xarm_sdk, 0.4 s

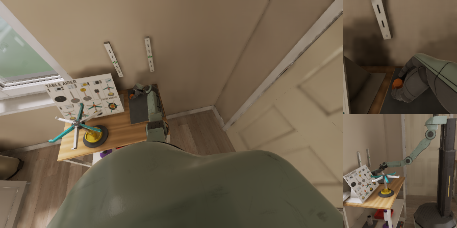R 825 -72 41, 24 66 -71, 94 -35 -1, 28, tips 20 24 149, 20 89 150, 8 52 89, -14 48 79. Base. Camera 90 -33 822, 45 -25 -86, -49 -87 0
arm.set_servo_cartesian([825.1, -72.2, 41.0, -179.0, -45.0, 68.7])
arm.set_gripper_position(205)
arm.move_thumb(19.6, 23.8, 148.7)
arm.move_index(19.7, 89.1, 150.1)
arm.move_middle(8.1, 52.2, 89.1)
arm.move_ring(-13.5, 48.1, 79.4)
base.move(0.0, 0.0, 0.0)

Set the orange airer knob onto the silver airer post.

arm.set_servo_cartesian([825.5, -70.6, 33.4, -179.2, -44.9, 68.8])
arm.set_gripper_position(204)
arm.move_thumb(19.6, 24.8, 148.7)
arm.move_index(19.6, 88.8, 150.0)
arm.move_middle(8.0, 52.5, 89.0)
arm.move_ring(-13.5, 48.1, 78.9)
